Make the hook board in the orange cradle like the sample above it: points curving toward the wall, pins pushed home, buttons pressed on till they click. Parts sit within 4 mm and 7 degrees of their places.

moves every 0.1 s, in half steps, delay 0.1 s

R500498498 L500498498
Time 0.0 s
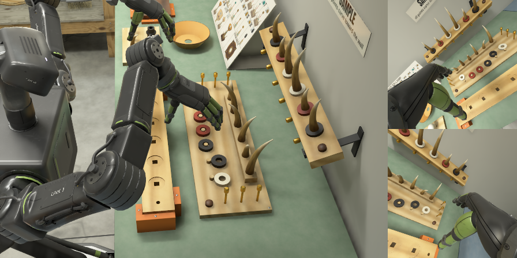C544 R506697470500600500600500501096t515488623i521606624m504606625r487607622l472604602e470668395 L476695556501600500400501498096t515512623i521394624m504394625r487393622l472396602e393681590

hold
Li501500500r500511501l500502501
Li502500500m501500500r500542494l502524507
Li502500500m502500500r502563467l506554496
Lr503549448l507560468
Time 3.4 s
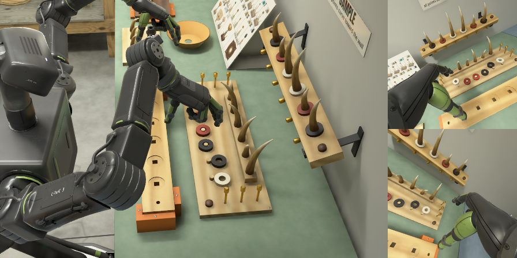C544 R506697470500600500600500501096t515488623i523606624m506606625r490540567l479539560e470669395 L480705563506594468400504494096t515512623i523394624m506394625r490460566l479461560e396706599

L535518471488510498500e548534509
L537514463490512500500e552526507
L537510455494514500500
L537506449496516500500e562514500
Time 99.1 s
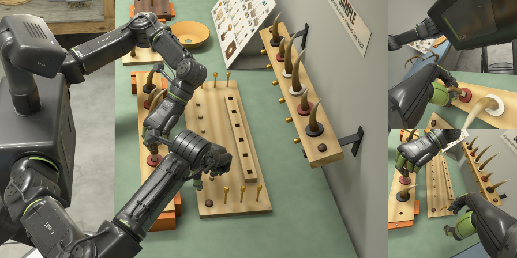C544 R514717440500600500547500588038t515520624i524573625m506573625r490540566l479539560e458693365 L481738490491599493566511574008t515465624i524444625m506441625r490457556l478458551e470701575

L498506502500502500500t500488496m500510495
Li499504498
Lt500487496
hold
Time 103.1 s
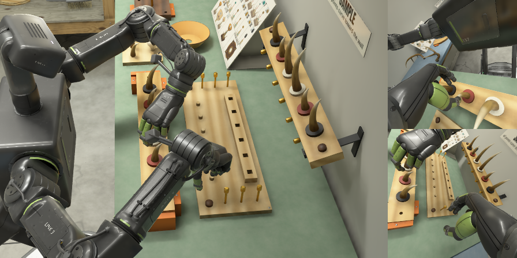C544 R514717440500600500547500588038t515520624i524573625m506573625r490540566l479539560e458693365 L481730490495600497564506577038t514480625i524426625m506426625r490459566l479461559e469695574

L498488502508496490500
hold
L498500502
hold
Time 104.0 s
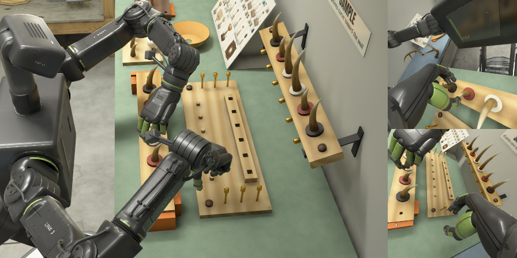C544 R514718441500600500547500588038t515520624i524573625m506573625r490540566l479539560e458693365 L482728490501600502562498578038t514480625i524426625m506426625r490460566l479461560e467691573

B468529500
B461535500
L494496504498500498500 B458538501
B460536501
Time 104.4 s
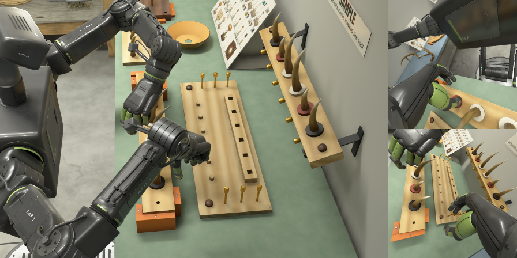C544 R499717451500600500547500588038t515520624i524573625m506573625r490540566l479539560e444693375 L467728501501600502562498578038t514480625i524426625m506426625r490460566l479461560e453691584

B466531500
L506502496 B475522500
B487512500
hold
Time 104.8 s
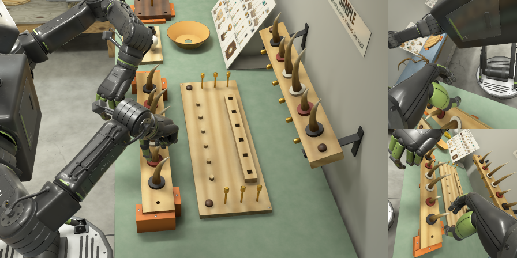C544 R482717464500600500547500588038t515520624i524573625m506573625r490540566l479539560e427693387 L450728513502600501562498578038t514480625i524426625m506426625r490460566l479461560e437691595

hold
hold
hold
hold
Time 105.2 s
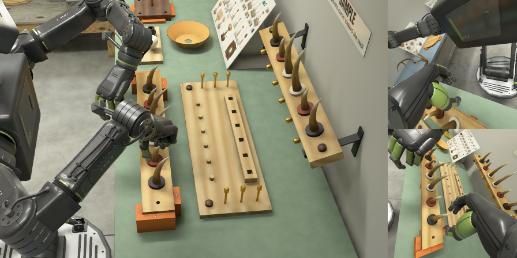C544 R483718463500600500547500588038t515520624i524573625m506573625r490540566l479539560e427693388 L451728513501600501562498578038t514480625i524426625m506426625r490460566l479461560e436691596

hold
R498490502e500492500 L498490502e502492498
R500476500e500478500 L500476500e502478498
R500462500e500464500 L500462500e500464498
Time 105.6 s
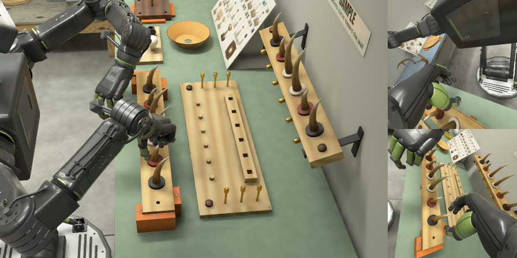C544 R482717464500600500547500588038t515520624i524573625m506573625r490540566l479539560e426693388 L450727513501600501562498578038t514480625i524426625m506426625r490460566l479461560e436690596

R498450502e502458502 L498450502e500458498
R496446502e502456502 L496448502e500456498
R496452502e502458502 L496454502e500458500
R498458502e500458500 L498458502e500460500
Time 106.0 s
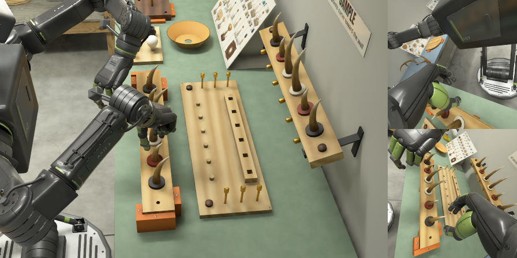C544 R482707463500600500547500588038t515520624i524573625m506573625r490540566l479539560e427684388 L450717513501600501562498578038t514480625i524426625m506426625r490460566l479461560e436681596

R498460502e500460500 L498458502e500460500
R498458502e502460500 L498458502e500460500
R498458502e502460500 L498458502e500460500
R496462502e500460500 L498462502e502462500
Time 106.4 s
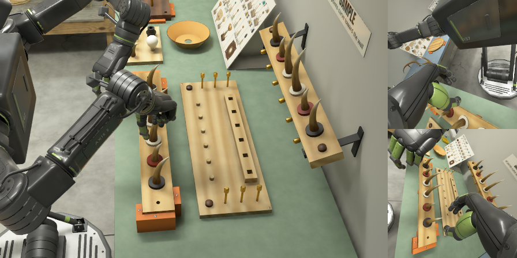C544 R482698463500600500547500588038t515520624i524573625m506573625r490540566l479539560e427675388 L450708513501600501562498578038t514480625i524426625m506426625r490460566l479461560e436672596

R496470502e498464498 L496472502e502466502
L496488502
hold
hold
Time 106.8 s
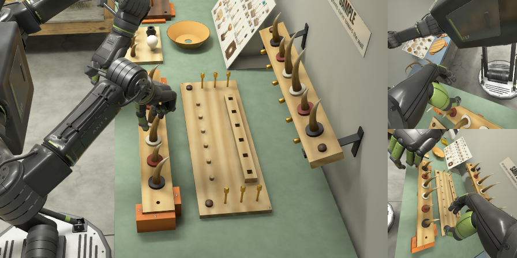C544 R482692464500600500547500588038t515520624i524573625m506573625r490540566l479539560e426668388 L450703513502600501562498578038t514480625i524426625m506426625r490460566l479461560e436665596

hold
hold
R506506502500502500500t500505500i500495500m500495500 L508502514500492500500t501495500i500504501m500505500
R520518501500506500500 L521510529500482500500
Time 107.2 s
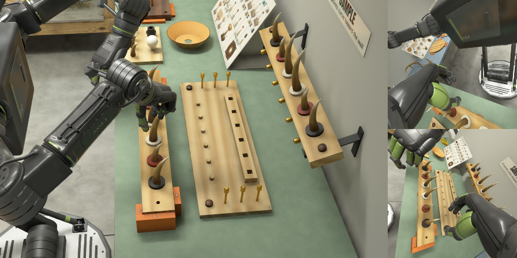C544 R482692463500600500547500588038t515520624i524573625m506573625r490540566l479539560e426668388 L450703513501600501562498578038t514480625i524426625m506426625r490460566l479461560e436666596

R540538501500512500500i500495500m500495500 L541522553500466500500t500495500i500504500m500505500
R556556501500516500500t500499500i499500500m500499500 L558532573500452500500t500496499i499503499m500501499e464516561
R566568498500518500500t501509498i499496499m500495498r500500499l500500499 L568538584500444500500t501486496i499508498m500506498r500500498l500500498e458518563
R570572498500520498500t500502500i500498500m501498500r500500501l501500500 L570540588500440498500t500495499i500502500m500502500r500500499l501500500e457520557
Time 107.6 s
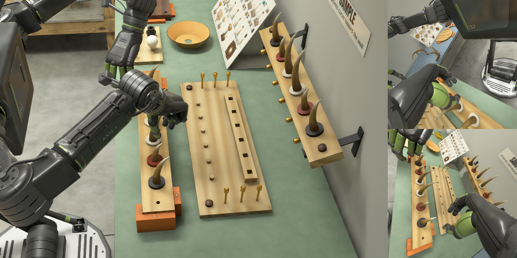C544 R491701463499600500554500584028t515525624i524568625m506568625r490540566l479539560e429670389 L459708523501600501541498591027t515474624i524431625m506432625r490460566l479461560e431669605

R572574496500520498500t501508498i500495499m500495498r500500499l500500499 L570540588500440498500t501488497i499506499m500506499r500500498l500500498e459522551
R572572496500520498500t499497501i500502501m500501501r500500501l500500501 L568538586500442498500t499507502i500497501m500498501r500500501l500500501e465520541
R572574496500522498500t500508498i500497499m500496499r500500499l500500499 L570540586500442500500i500498501m500498501e469516533
R572574496500522498500t499496501i500502500m500502501r500500501l500500501 L570540586500440500500
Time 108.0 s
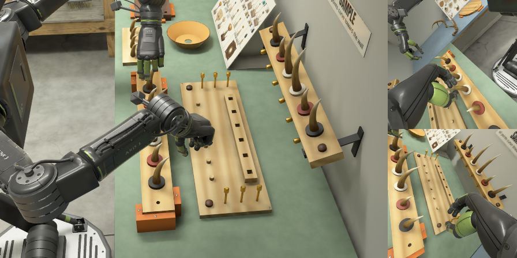C544 R507717462500600500566500575019t516531623i523565625m506564624r490540566l479539559e436674393 L475717543501600501497499600012t516464622i523436624m506436624r490460564l478461558e422673617

R570572496500520498500t500497501i500501500 L572538586500440498500
R564570498500518498500m500503501 L572538584500440498500
R554564499500514498500e533520535 L570540584502440498500e494508506
R542558499500512498500 L570540584502442498500e502504500
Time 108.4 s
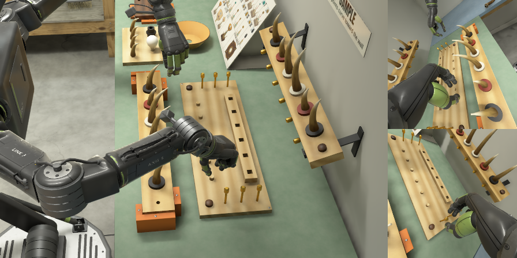C544 R523734461499600500576500564023t515528624i523566625m506566625r490540566l479539560e444680400 L491726562500600501453499588024t515472624i523433626m506434625r490460566l478461560e417677621

R526546497500508498500 L570536584500442498500e508504496
R510532498500504498500 L566538578500444500500
R502516500 L560540570502448500500
L552544559502456498500
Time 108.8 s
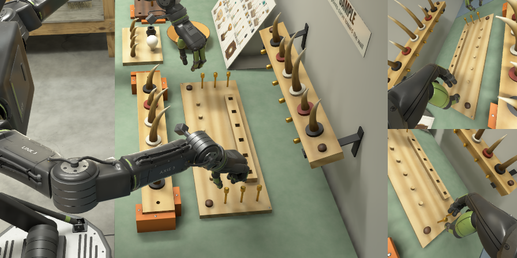C544 R529744461500600500580500560023t515528624i523566625m506566625r490540566l479539560e448683405 L507735580499600500420499560024t515473624i523433626m506434625r490460566l478461560e418678621

L533540537502472498500
L516532516502486498500
L506516504
hold
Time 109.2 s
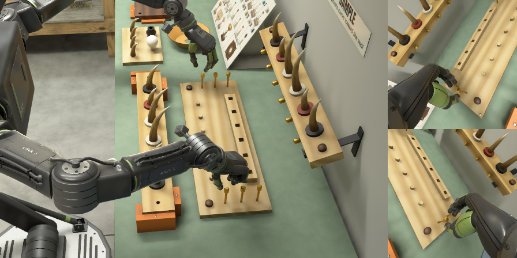C544 R530745461500600500580500560023t515528624i523566625m506566625r490540566l479539560e448683405 L515744590500600501408499540024t515473624i523433626m506434625r490460566l478461560e422681619

hold
L496498498
hold
R498498498
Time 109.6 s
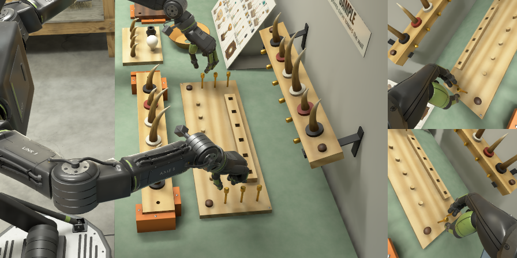C544 R530745461500600500580500560023t515528624i523566625m506566625r490540566l479539560e448683405 L515745590500600501408500540024t515473624i523433626m506434625r490460566l478461560e422682619

R498498496
hold
hold
hold
R498508500 L500508498
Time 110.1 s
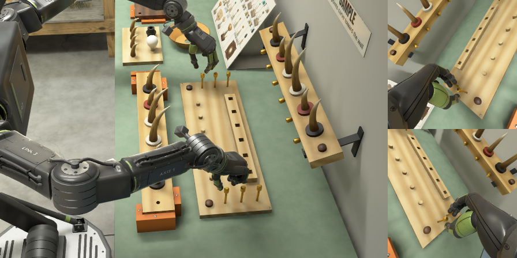C544 R530745460500600500580500560023t515528624i523566625m506566625r490540566l479539560e448683405 L515745590500600501408500540024t515473624i523433626m506434625r490460566l478461560e422682619

R498518502 L500520496
R498524502500502500500 L500524498
R498522500 L498522498498500500500
R498512498 L498512498
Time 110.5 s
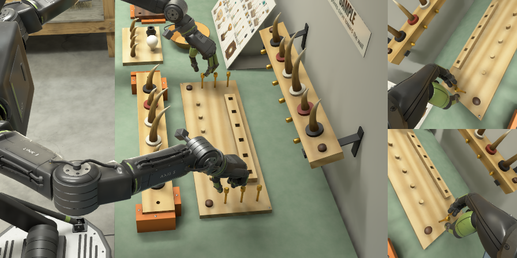C544 R530749461500600500581500559023t515528624i523566625m506566625r490540566l479539560e449685405 L516749590500600501408500540024t515473624i523433626m506434625r490460566l478461560e423683618

R498502498 L498502500500500500500
hold
hold
hold
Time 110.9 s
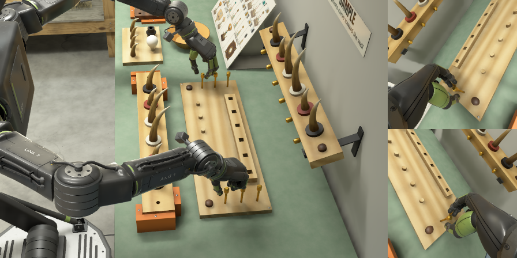C544 R530751461500600500581500559023t515528624i523566625m506566625r490540566l479539560e449686405 L516751589500600501408500540024t515473624i523433626m506434625r490460566l478461560e423685618

hold
L498496498
L498496496
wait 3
Rt500505500i500490500m500495500 L498498500t500495500i500506500m500510500
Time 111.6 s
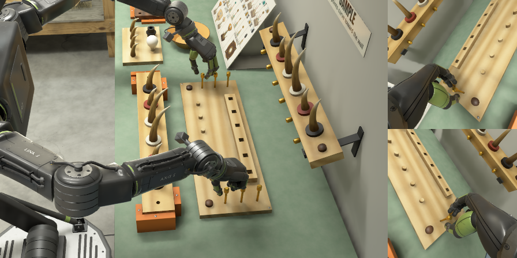C544 R530751461500600500581500559023t515528624i523566625m506566625r490540566l479539560e449686405 L516751589500600501408499540024t515473624i523433626m506434625r490460566l478461560e423685618

R498500500 L498500500
Rt500505500i500495500m500495500 Lt500495500i500506500m500505500e502496496
R498500500t500504500i500497500m500495500 L498500498t500496500i500506500m500502500
R498500500t500504500m500496500 L498500498t500496500
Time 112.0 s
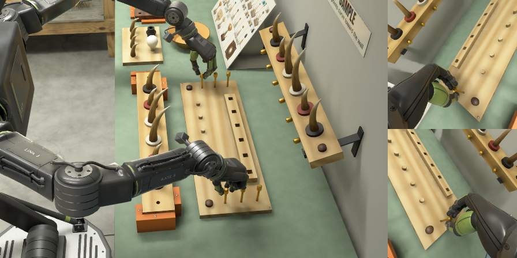C544 R530751461500600500581500559011t515533624i523558625m506561625r490540566l479539560e449686405 L516751589500600501408499540011t515467624i523440626m506442625r490460566l478461560e423684618

Rt500501500i500499500m500499500 Lt501500500i500502500
R496500500t501511496i499495498m500495497r500500498l500500498 L496500500t501490497i499505498m500505498r500500499l501500499
R496502500t502520492i498491496m499491495r500500497l501500497 L498502500t502480492i498510495m500509495r500500497l501500497
Rt502520492i498490496m499490495r500500497 Lt502479492i498510496m500509495
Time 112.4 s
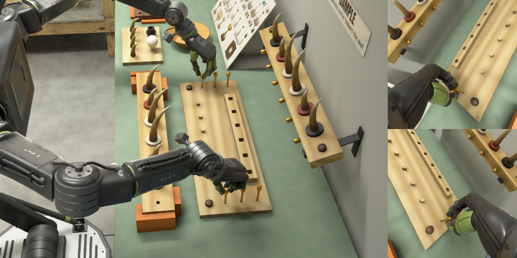C544 R530752461500600500581500559006t516536624i523556625m506558625r490540565l478539559e449686405 L516751589500600501408500540006t515465624i523443626m506444625r490460565l479461559e423684618

Rt501515494i499492497m500491496r500500497l501501497 Lt502481493i498510496r500500497l501500497
Rt501515494r500500497 Lt501487495i499508497m499507497r500500497
R498496498r500500497l500500498 L496496500t501487496l500500498
R498482498r500500497l500500498 L496482500t501485495i498509497m499508497r500500497l500500498
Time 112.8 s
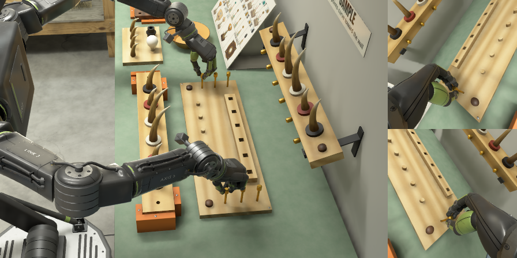C544 R530752461500600500581500559004t516537623i524555625m506558625r490540561l479540555e449686405 L516752589500600501408500540005t515464623i524443625m506444625r490460561l479461555e424684618

R494464498500500498500 L494464500500500496500t501488496i498508498m500506498l500500498
R474448497502500482500t500514495r500501497l500501498 L474448499504500482500m500505498r500499497l500499498
R454444491501500466500 L452444499505500468500t501490497l500499498
R446460489503500462500e445474443 L444460497505500462500t501491497i499507497m500504498e431466540
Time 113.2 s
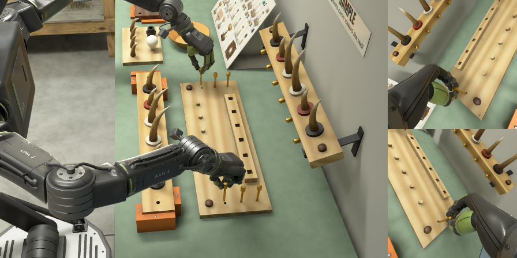C544 R527744460509600500581492559004t516537623i524555625m507558625r490540558l479540553e446683401 L513744589509600503409507540005t515464624i524443626m506445625r490460558l479460553e419681621

R450482493505498466500t500513496i498494498m499492497r499501499l500501498e453494453 L450484495503500466500t501493498i499506498r500499499l500499499e437488534
R456498497505498470500e457526455 L456498493501502470500t501494498i499505498m500502499l500499499e443528533
R460500497505500470500t499512496r500501499e455550455 L460500495503502470500r499499499e437556538
R458498493503500468500t499511496i499495498r500501499e451564455 L458498495503500468500i499504498r499499499e435566534
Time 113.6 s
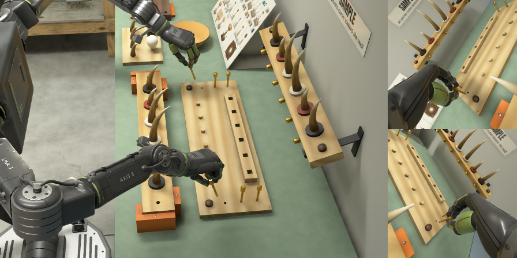C544 R517740459534594503575470559004t516537624i524555625m506558625r490541557l478541551e434683389 L503740588534594505414529541006t515465624i524443626m506445625r490459557l478459551e404680630

R456496491503500464500t499510497m500493497r500502499e467538477 L454496497503500464500t501493498r500498499e431572528
R454498489505500464500t500511496 L452496499505500462500t501491497i498506498m500503498
R452496491505498464500t500512496i498495498m500492496 L452500501505498464500t501488496i498507497m500505497r500499500
R456502489503500466500t500510497i499496499m500493497e443568475 L456500499505500466500t502485495i498509497m500506497e442544507
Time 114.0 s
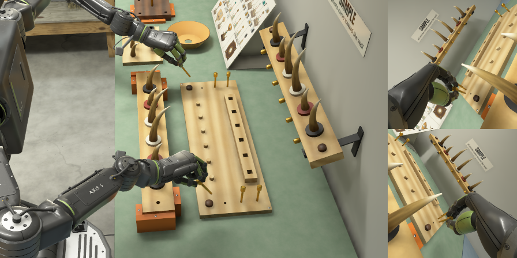C544 R508740457557582506565450558005t516537624i524555625m506558625r490543556l478541551e423692381 L494740588558581507424550542005t515464624i524443625m506445625r490457556l478459551e389694636

R460500491503500466500t500512496i499495498m500493496e448568481 L458500499505500466500t502483494i498510497m500507497e448536503
R458502489503500464500t500513495i499494498m500492496e450548483 L458502499503500466500t502482493i498510496m499508496e456524501
R458498491503500464500t500512495e458528487 L458500497503500466500t502484494e464514501
R452502491503500462500 L452502497505500462500t502486495i498509496m500507497
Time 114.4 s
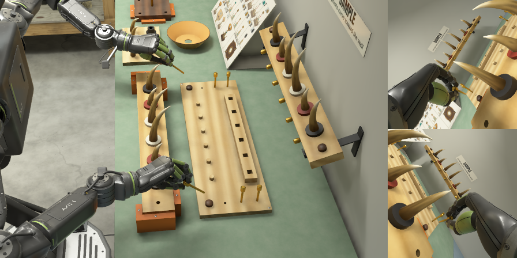C544 R500740455576564507550434556004t516537624i524555625m506558625r490543556l478541551e412704377 L486740588576564510439566543004t515463623i524443625m506445625r490457556l478459551e377701638

R444504491505500458500t500513495 L444504493507500458500m500505498
R438506494505500454500t500516494i498493497m499490495 L438506490505502456500i497510497
R420512496505498448500t500518494 L420512484507502450500
R398518501507498444500t501518493i498492497m499489495 L401518479507500444500
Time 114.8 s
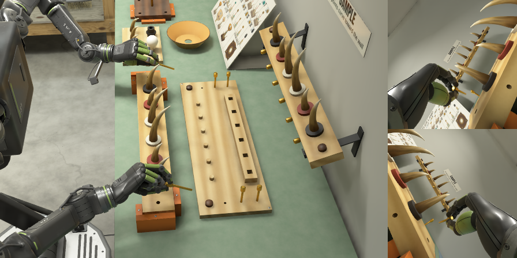C544 R488740454593536509526420554004t515537623i524554625m506558625r490543556l478541551e405708375 L473739586593536511463581546004t515463623i524443626m505446624r490457556l478458551e372703638

R384522509507500454500t501518493 L389524467505500452500t502488496i498510496m500504498
R382528515503500466500t501517494 L389530457503500466500t502489497i498508497
R389536523501500480500t500516494i498493497m500490495 L395536451503500480500t502490497m501503499
R395548529500500490500t500515494 L405546448502500490500t502490497i498508497
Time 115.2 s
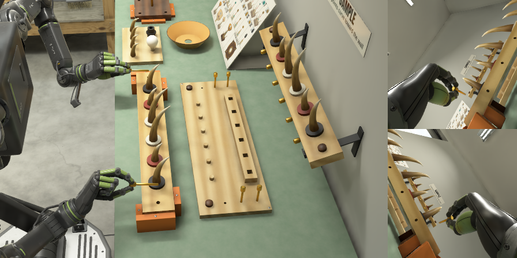C544 R463744457599506511500414551004t515537623i523554625m505558625r490543556l478541551e402717377 L450744578599506511490587549004t515463624i524443626m505446624r490457556l478458551e371711636

R423566532500502492500t500513496i499494498m500491496 L433566452502498494500t501491497i498507497m500502499e511570476
R455580533500502492500 L463580457502498494500t501492498e521584467
R495562526 L501562472502500496500t501493498m500501499
R522532515t500510497i499496499m501493497 L526534489502500498500t501494498
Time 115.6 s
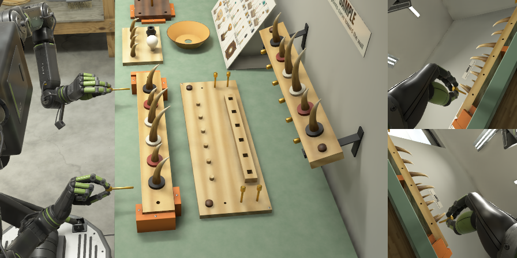C544 R448758463599501511495414551004t515537624i524554625m505558625r490543556l478541551e400732383 L437758569599500511495587549005t515464624i524442625m506446624r490457556l478459551e372726631

R524510505500500500500t500509497m501494497 L524512497t501492497i499508497
Rt499505498i499499499m500496498 Lt501494498i499507498
R500500500t499504498 Lt501492498
Rt499503499i499500500r500500501l500500501 Lt501491497i498508497m500502499
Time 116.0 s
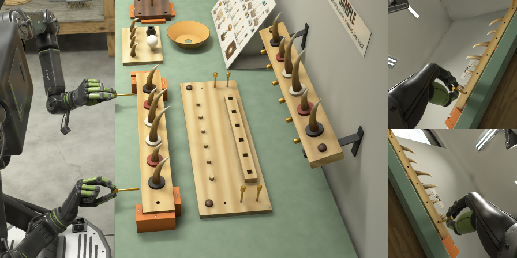C544 R452760465599500511495414551005t515536624i524555625m506558625r490543556l478541551e401736385 L440760568599499511495587550005t515464624i524442625m506446624r490457556l478459551e374730629

Rt500506498i500498499m500495497r500499501
Rt500511497i499496499m500493497
R502500500t501512496i499495498m500493497 L502500502
R504502500t501512496r500501499 L504500502
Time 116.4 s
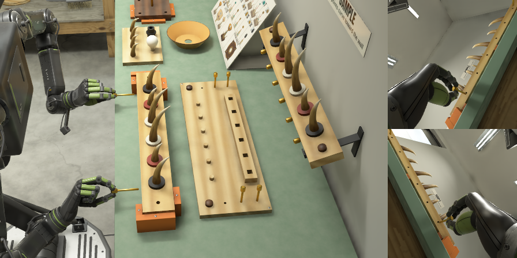C544 R452761465599500511495414551005t515536624i523555625m506558625r490542557l478541552e401736385 L440760568599499511495586550004t515464623i524443625m506446624r490457556l478458551e374730629

Rl500500499
Rt500510497
R500498500
hold
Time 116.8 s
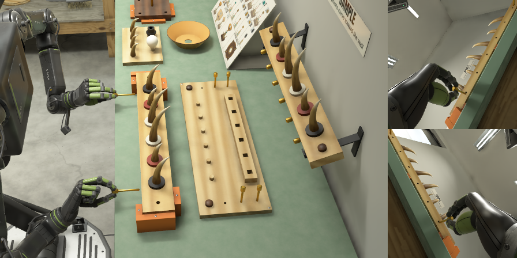C544 R452761465599500511495414551005t515537624i523554625m506558625r490543556l478541551e401736386 L441761568599499511495586550004t515464623i524443625m506446624r490457556l478458551e375730629

hold
L500500498500502496500
R500500502500500498500t500509497i499497499 L502498498500506494500
R502500506500500494500 L504498500502506494500
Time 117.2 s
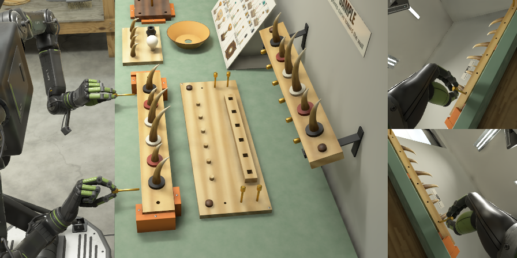C544 R452761465599500511495414551005t515536624i523554625m506558625r490543556l478541551e401736386 L441761568599497510497587550004t515464623i524443625m506446624r490457556l478459551e375731629

R502500506500502492500 L502498500502504494500
L502498500
R502500500 L504498500
R504500500 L504500500
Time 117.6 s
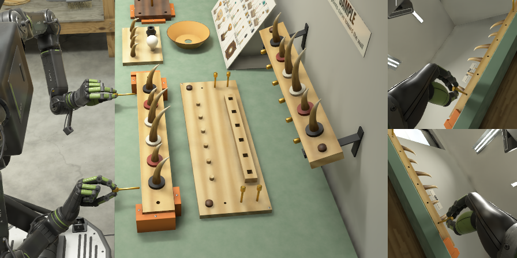C544 R452761466599496510492414551005t515536624i523555625m506558625r490543556l478541551e402738387 L441760568600494507501586551004t515464623i524443625m506446624r490457556l478458551e375731629

R508498500 L506500500
R510498502 L508498500
R510498502 L510498502
R508500500 L508498502
